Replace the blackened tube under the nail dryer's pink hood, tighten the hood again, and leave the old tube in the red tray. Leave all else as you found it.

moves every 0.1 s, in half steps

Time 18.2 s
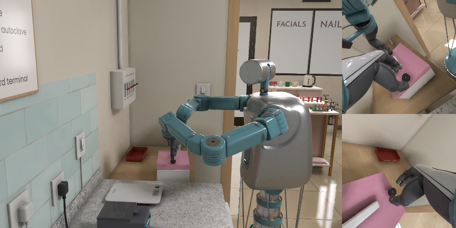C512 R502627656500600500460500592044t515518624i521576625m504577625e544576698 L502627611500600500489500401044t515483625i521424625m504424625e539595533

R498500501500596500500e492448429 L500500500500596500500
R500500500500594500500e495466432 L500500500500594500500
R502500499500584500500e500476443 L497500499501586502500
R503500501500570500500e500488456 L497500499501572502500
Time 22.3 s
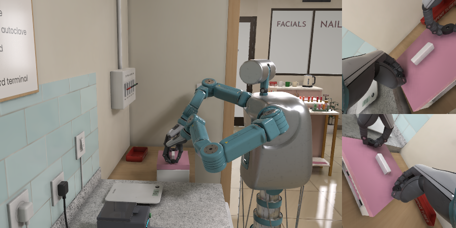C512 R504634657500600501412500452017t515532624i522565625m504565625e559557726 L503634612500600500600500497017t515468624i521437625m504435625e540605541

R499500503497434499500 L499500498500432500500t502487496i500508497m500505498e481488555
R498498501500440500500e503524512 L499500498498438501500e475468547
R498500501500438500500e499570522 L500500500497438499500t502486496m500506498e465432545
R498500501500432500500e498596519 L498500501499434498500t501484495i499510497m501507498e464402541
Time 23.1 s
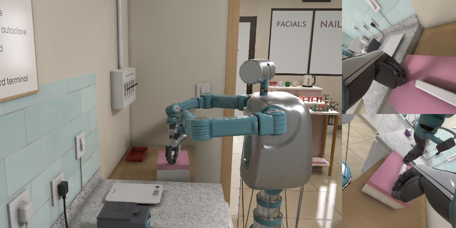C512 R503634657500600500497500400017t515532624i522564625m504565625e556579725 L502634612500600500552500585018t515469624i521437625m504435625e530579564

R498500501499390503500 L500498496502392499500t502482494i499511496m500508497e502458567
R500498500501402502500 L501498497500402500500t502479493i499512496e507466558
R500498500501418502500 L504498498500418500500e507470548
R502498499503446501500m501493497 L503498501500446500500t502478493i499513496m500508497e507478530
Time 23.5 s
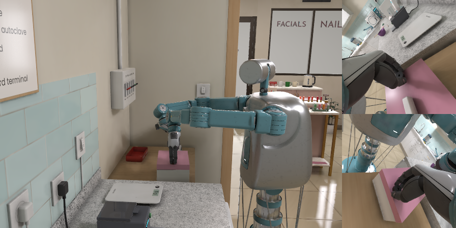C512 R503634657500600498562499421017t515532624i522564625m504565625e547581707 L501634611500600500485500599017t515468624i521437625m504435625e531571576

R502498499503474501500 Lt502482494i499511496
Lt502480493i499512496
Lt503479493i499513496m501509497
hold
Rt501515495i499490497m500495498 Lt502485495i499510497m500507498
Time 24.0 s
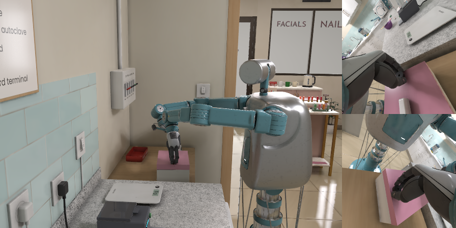C512 R503633657500600499570499429018t515531624i521564625m504564625e546580703 L501634611500600500475500597017t515468624i521437625m504435625e531570578

R502500499500504500500t500504499i500497500m500499500 L504500500502504499500t500496499i500503499m500502499
R502500499500508500500t500499500i500501500m500501500 L504500498502510499500t500501500i500499500m499500500e499490494
R502500499503512501500t500499500i500501500m500502500 L504500498500514500500t500501500i500499500m500499500
R500500500503520501500t500499500i500502500m500502500 L504500498500520500500t500501500i500498500m500498500
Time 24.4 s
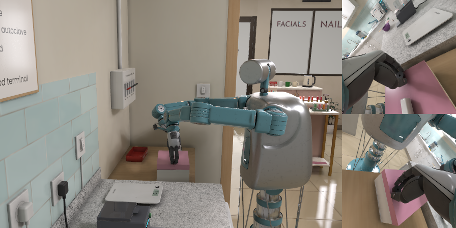C512 R503633657500600499566499425022t515528625i522565625m504566625e546581704 L501633611500600500481500598021t516471624i521435625m504434625e531568577

R500500500501538502500t500499500i500503500m500503500e514494544 L504500498500536500500t499501500i500498500m500497500
R500500500500558500500t501494500i500506500m500506500 L502500499500558500500t498506500i500494500m500494500
R503500501500580500500t501493500m500504501 L503500501500582500500t498507499m500496500
R502500499500598500500t500495500e546488591 L501500502500598500500e499464454
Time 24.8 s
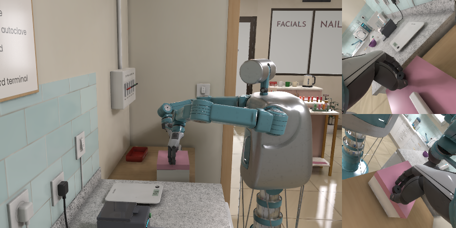C512 R503634657500600500525500403033t515523625i522571625m504571625e551580716 L502634611500600500527500596033t515477624i521430625m504429625e531565572

R502500499500604500500 L501500502500602500500t500502500
R501498497498600501500i499500500e543458566 L501498502500600500500
R501500497498590501500 L503498501500590500500
R499498498500580500500t500501500e518442520 L502500499500578500500e507478444
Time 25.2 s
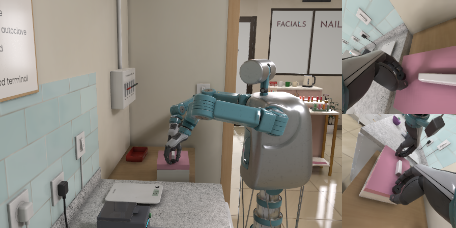C512 R504634657499600501459500409035t515522625i521571625m504571626e559572730 L502633611500600500582500557034t515478624i521429625m504429625e532558560

R499500498499572498500 L502500499499572498500
R501500497497570499500e504466500 L500500500499570498500
R501500497500572500500e501504502 L500500500502570499500
R499500498500574500500e496536500 L502500499502572499500
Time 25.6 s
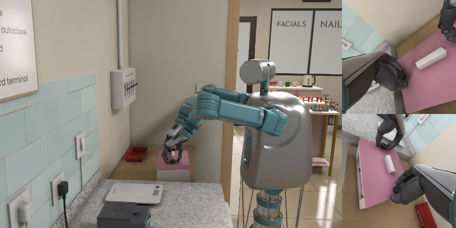C512 R504634656500600501420501440034t515523625i521571625m504571626e560566731 L503634611501600500600499510034t515478624i521429625m504429625e534556549

R496500500500588500500 L502500499500584500500e520494429
R496498500500600500500 L500500500500596500500
R495498498501602502500 L501500497500600500500e527494430
R497500497501600502500 L503502497500598500500
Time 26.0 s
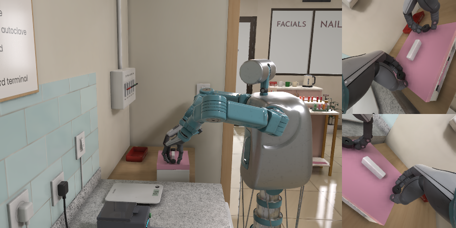C512 R503633656500600500400500504033t515523625i521571625m504571626e555571724 L503634611500600499584499446034t515478624i521429625m504429625e538555535

R497500499501586502500 L501500497502584499500
R498500501500568500500 L500500500502568499500
R498500501500558500500e477496449 L498498501500558500500
R500502500502556499500 L498498501500554500500e499526487
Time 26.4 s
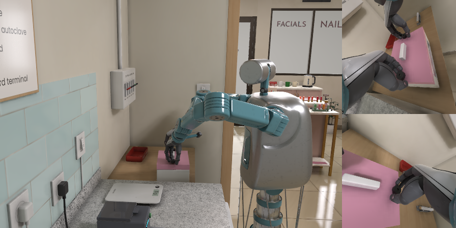C512 R503633656500600500414500551033t515523625i521571625m504571626e549572713 L503633611500600499549499413034t515478624i521429625m504429625e540552531

R497500499502560499500 L498500501500560500500e496572471
R497502499500564500500 L501502497500566500500e491602476
R498500501500568500500e485492443 L501500497500570500500e491600491
R501502502499580498500e484478432 L501500497500582500500
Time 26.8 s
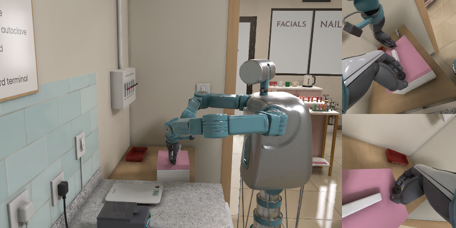C512 R503634656500600500441500581033t515523625i521571625m504571626e545573702 L503633611500600499512499401034t515478624i521429625m504429625e539569527

R498498501502594499500e487468418 L501500497500598500500
R498500501502604499500e489488419 L499500498500606500500
R499498503500606500500 L498500501500606500500
R499500503500592500500 L498500501500594500500
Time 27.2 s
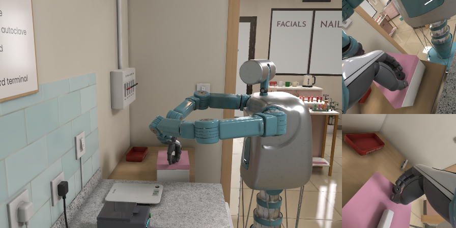C512 R502633656501600500508500600033t515523625i521571625m504571626e543570687 L503633610500600500444500417034t515478624i521429625m504429625e533578541

R499500503500574500500e499518459 L498500501500576500500
R501500502500546500500 L500500500500548500500
L502500499
L500500500499504503500
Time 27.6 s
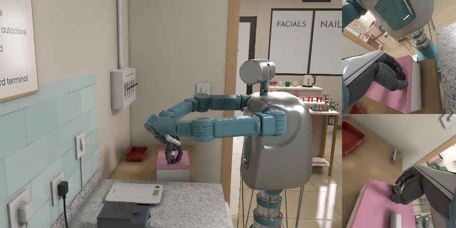C512 R502633657501600500543500590033t515523625i521571625m504571626e543573681 L503633610500600501418501443034t515478624i521429625m504429625e531579552

hold
hold
Rt500505500i500496500m500495500 Lt500495500i500504500m500505500
Rt500511500i500490500m500494500 Lt500490500i500510500m500510500
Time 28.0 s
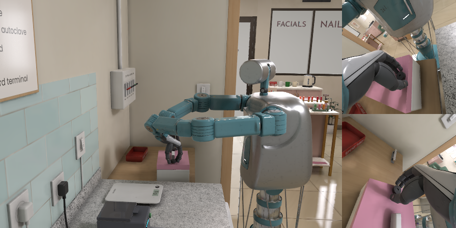C512 R502633657501600500543500590032t515524625i521570625m504570626e543573681 L503633610500600500418500443032t515477624i521430625m504430625e531579552

Rt500505500i500490500m500494500 Lt501496499i500503499m501501499
Ri500494500m500494500 Lt501500500i500501500m500501500
Rt500504499i500498499m500498499 Lt501496499i500504499m500503499
Rt501514496i500493497m500497498 Lt501486497i499510498m500507499
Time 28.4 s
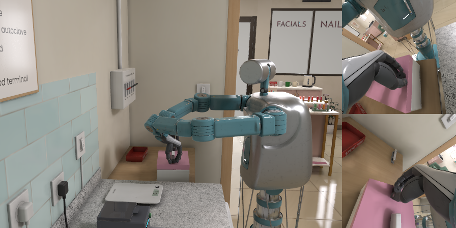C512 R502633657501600500543500590021t515528625i521563626m504564626e543573681 L503633610500600500418500443021t516471624i521436625m504435625e531579552

Rt502519494i500490496m500496497 Lt502478493i499515495m501509497
Lt502478492i499515495
R500500500500490500500t501517495m500495498 L500500500500490500500t502479493m500509497
R500500500500466500500i499490497e500482513 L502500499500466500500m500509497
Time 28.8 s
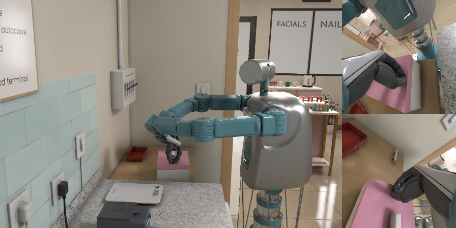C512 R502633657501600500538500593018t516530624i521563625m504563625e543573681 L503633610500600500421500439018t516470624i521438625m504436625e531579551

R499500498501440502500t500516495 L502500499500438500500
R499500498501414502500e504462542 L500500500500414500500m501508497
R501500497500400500500t501517495i499489497 L500500500500398500500
R502498499500394500500t502519494i499487496m501494498 L500500500500392500500e533474414
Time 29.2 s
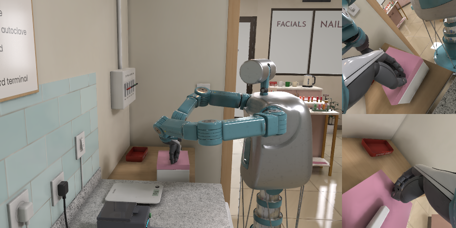C512 R502633656500600501477499597018t516530624i521563625m503563625e543566689 L503633611499600499471499404018t515469624i521438625m504436625e535578536

R502500499500400500500t502522492i499485495m501493498 L500500500500398500500e528456436
R502500499500412500500 L500500500500410500500
R502498499500424500500t501523492e516478554 L500502500500422500500e516444477
R500500500500430500500 L500502500502428499500
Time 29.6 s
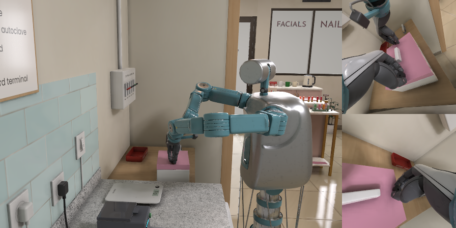C512 R503633656500600501425499566017t516531624i520563625m504563625e546561702 L503633611500600499532499405018t515469624i521438625m504436625e540568526

R500500500499430498500 L500502500500428500500e506484493
R500500500499428498500 L500502500500428500500e500522496
R502500499500426500500e527488558 L499502498500422500500
R502500499498416501500 L497502499500412500500
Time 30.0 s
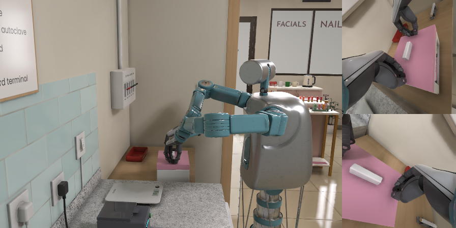C512 R503633656500600501402499518017t515531624i520563625m504563625e551558713 L503633611501600500576499434017t515469624i521437625m504436625e540568526

R502500499500404500500t501519494i500488496m501494498 L498500501498402501500
R501500502500400500500t500516495i500490497m500495498e537500560 L498500501498398501500
R503500501499404498500t501517495i500489497 L497500499500400500500
R503500501499414498500t501520493i500487495m500494497 L497500499500412500500
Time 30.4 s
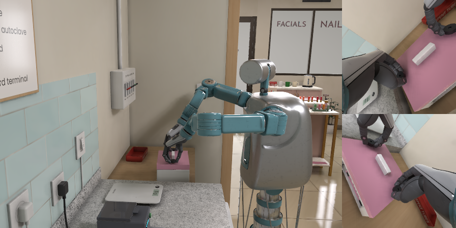C512 R504633656500600501412501452018t515531624i521563625m504564625e558558726 L503633612501600501600499498018t515469624i521438625m504436625e535570537

R501500502498426501500t501522492i499485495m501493497 L497500499498426501500
R500500500498434501500 L499500498498434501500e485504562
R498498501500436500500t502522492i499486495e500544513 L499500498498436501500
R498498501501432502500t502521493e498582519 L499500498500432500500e490502560
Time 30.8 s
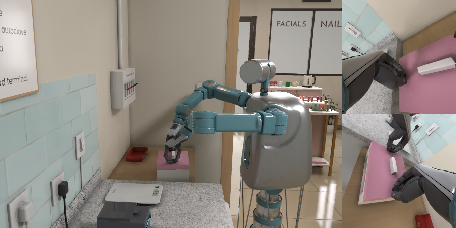C512 R504633656500600500444500417017t515531624i521562625m504563625e560560729 L502633612500600500589500545018t516470624i521438625m504436625e531572550

R500498500500428500500i500487495e493598510 L499502498499428498500e493486562
R500498500500422500500t501522492i499486495e485588487 L499500498499424498500e497468570
R499500503500408500500 L499500498498410501500e500470577
R499500503500396500500 L498500496498398501500e504476580
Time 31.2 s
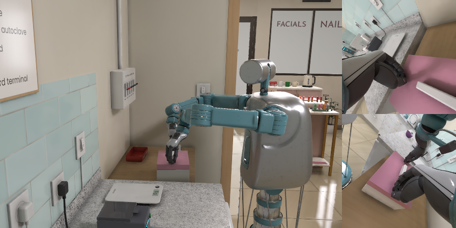C512 R504633657500600500500500400017t516531624i521563625m504563625e557577727 L502633611500600500548500588018t516470624i521438625m504437625e530568564

R498498501500390500500 L498500496500392500500e507478574
R498498501500394500500 L500500496500396500500e509480568
R500498500500410500500 L501500497500412500500
R500498500500432500500 L499500498500434500500e505510526
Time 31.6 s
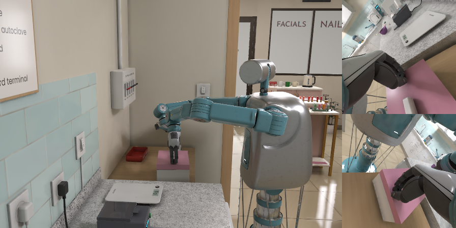C512 R503633657500600498563499422017t516531624i521563625m504564625e547580709 L502633611500600500482500598017t516470624i521438625m504437625e532565577

R501498497502462499500 L499500498500466500500
R501498497
hold
L500500500500500500500
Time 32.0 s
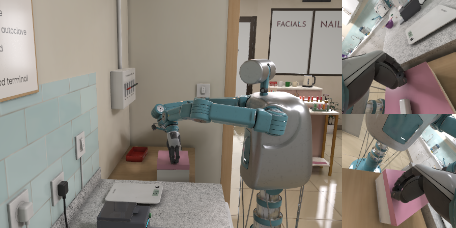C512 R503633657500600499571499429017t516531624i521563625m504563625e546580703 L502633611500600500473500596017t516470624i521438625m504437625e532566579

hold
Rt501520493i499487495 Lt502481493i499512496
R501498497500502500500t500509497i500494498m500497499 L500500500501504502500t501491498i500505499m500503499
R499498498500506500500t500499500i500501500m500501500 L500500500501506502500t500501500i500499500m500499500
R499498498500510500500 L500500500500510500500t500501500
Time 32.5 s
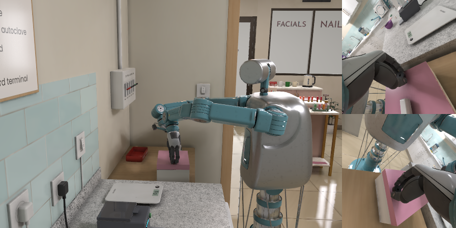C512 R503633657500600499570499428019t516530624i521563625m504564625e546580703 L502633611500600500474500597019t516470624i522437625m504436625e532565578

R500500500502514499500t500499500i500502500m500502500 L499500498500514500500t500502500i500499500m500498500
R500500500502528499500t500499500i500502500m500502500 L500500500500528500500t500502500i500498500m500498500
R502500499502548499500t500497500i500504500m500504500 L501500502500548500500t500503500i500496500m500496500
R502500499501572502500t500494500i500507500m500505500e533496582 L501500502500572500500t499506500i500494500m500495500
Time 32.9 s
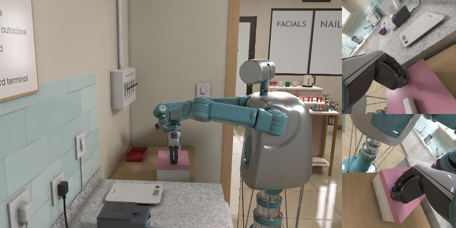C512 R503633657500600500553500415025t516527624i521567625m504567625e548581710 L502633611500600500495500600025t516473624i522434625m504433625e532564576

R502500499501592502500i500505500 L501500502500592500500t499504500e500464462
R502500499500602500500 L501500502500602500500i500497500
R502500499497604499500m500501500 L501500502500604500500e504460446
R501500497498596501500e538456555 L503500501499596498500e499482436
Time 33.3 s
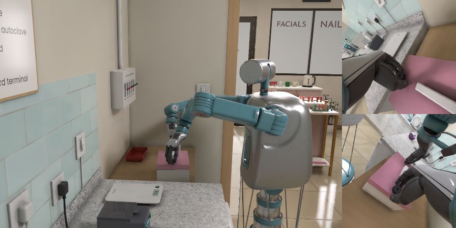C512 R503633657499600501487501401034t516522624i521571625m504571625e557577727 L502633611500600500560500580033t515477624i522429625m504429625e532556567

R501498497498584501500 L503500501499584498500
R501498497497576499500 L502500499502574499500
R501500497499574498500e504452498 L500500500502570499500
R499500498499572498500e498454490 L502500499500570500500
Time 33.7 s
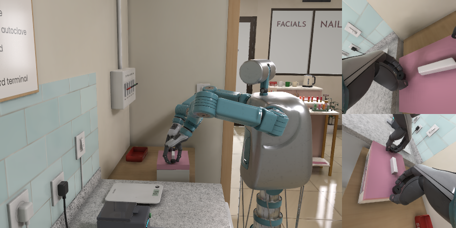C512 R504633656500600501436500423034t516522624i521571625m504571625e560567731 L502633612501600500594499535033t515477624i522429625m504429625e533555554

R498500496500570500500 L502500499500570500500
R499500498500578500500 L502500499500576500500
R497498497500590500500 L500500500500588500500
R495498498498598501500 L501500497500596500500e525498429
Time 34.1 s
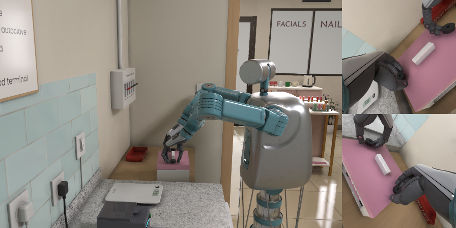C512 R504633656500600501408501461034t516522624i521571625m504571625e558564727 L503633612500600499599500488033t515477624i522429625m504429625e536554540

R497500497499600503500e459500435 L502502495501600497500
R497500499501594502500 L501500497501592497500
R498500501500576500500 L499498498502574499500
R498502501499562498500 L498500501501560502500
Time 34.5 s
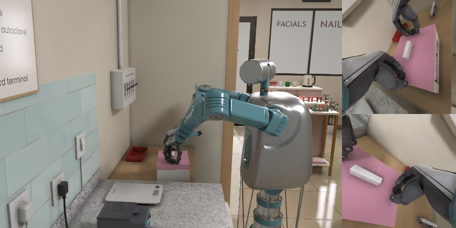C512 R503633656500600500405500532034t516522624i521571625m504571625e550565715 L503634611501600499566499425033t515477624i522429625m504429625e540552532

R498500501502554499500 L498498501501554502500e501508493
R499500498502554499500 L498500501500556500500e495550476
R499502498500560500500 L499500498500562500500e494586468
R498500501500564500500 L501500497500566500500e492602477
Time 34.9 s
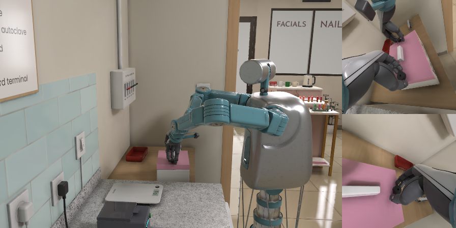C512 R503633656500600500426500567034t516522624i521571625m504571625e546567705 L503633611500600499532499405033t515477624i522429625m504429625e540560528

R499500503500570500500 L501502497500572500500e488594499
R499500503502584499500e485510434 L499502498500586500500
R498502501501598497500e488494422 L499500498500600500500
R498500501502604499500e493482417 L500498500500608500500
